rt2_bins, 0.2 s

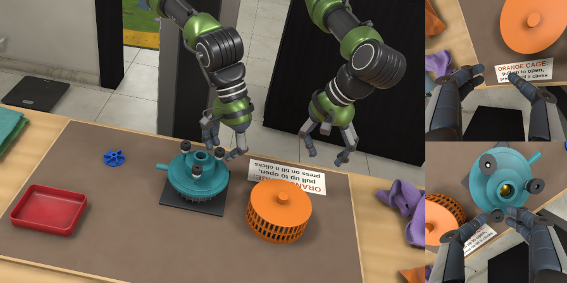R 483 10 134, -8 -6 -99, -76 -65 10, 30, tips 0 -24 146, 12 24 147, -12 24 147. L 533 233 170, 12 18 -98, -54 -82 -21, 41, tips 0 30 145, 12 -28 147, -12 -29 147. Base. Camera 1149 -153 740, -74 16 -65, 10 99 12

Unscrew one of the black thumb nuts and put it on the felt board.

0 128 128 125 128 128 128 234 128 134 128 128 123 128 128 123 128 129 128 128 145 115 59 171 128 128 128 128 128 128 128 128 128 128 128 128
